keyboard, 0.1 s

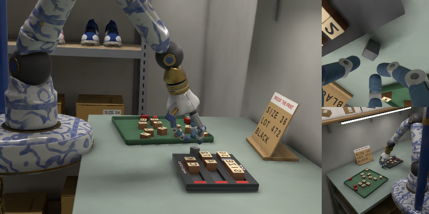R 105 314 1091, 31 92 23, -58 -1 82, 20, tips 0 -32 147, 9 6 146, -10 5 146. Base. Camera 372, 1 21 98, 100 -5 0

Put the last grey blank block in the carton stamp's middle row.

> z4
